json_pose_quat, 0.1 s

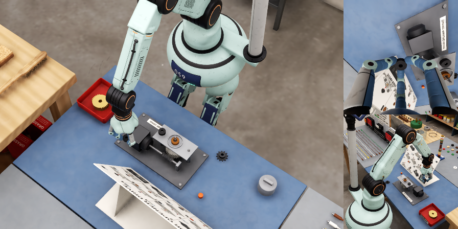R 460 27 141, 1 0 -100, -61 79 -1, 22, tips 0 -18 146, 16 9 146, -17 10 145. Base. Camera 1095 720 1711, -43 -33 -84, -60 80 0
{"arm": {"position": [0.460, 0.027, 0.141], "rotation": [0.005, -0.321, 0.947, -0.003], "gripper": 0.022, "thumb": [0.000, -0.018, 0.146], "index": [0.016, 0.009, 0.146], "middle": [-0.017, 0.010, 0.145]}, "base": [0.000, 0.000, 0.000]}

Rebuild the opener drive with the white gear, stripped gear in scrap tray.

{"arm": {"position": [0.434, 0.072, 0.141], "rotation": [0.004, -0.455, 0.891, 0.000], "gripper": 0.007, "thumb": [0.000, -0.007, 0.141], "index": [0.001, 0.001, 0.138], "middle": [-0.004, 0.002, 0.139]}}
